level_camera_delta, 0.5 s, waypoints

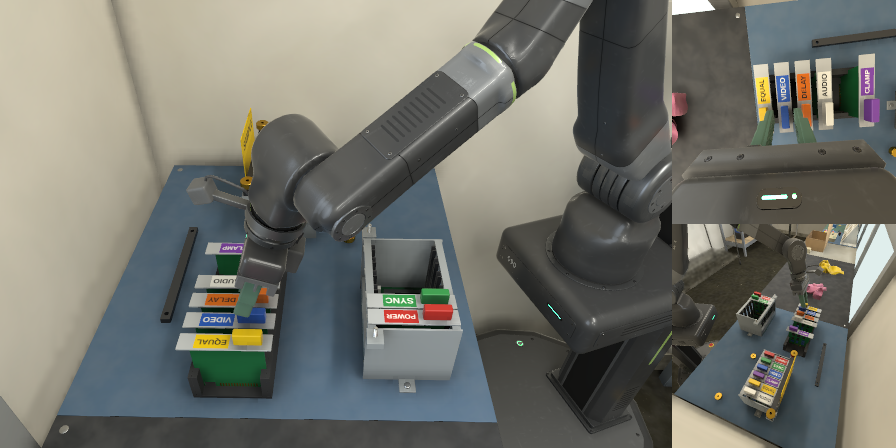R -114 493 438, -34 94 0, 1 0 100, 28. Camera 650, 0 64 77, 100 -1 0

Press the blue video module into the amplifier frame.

R501517500
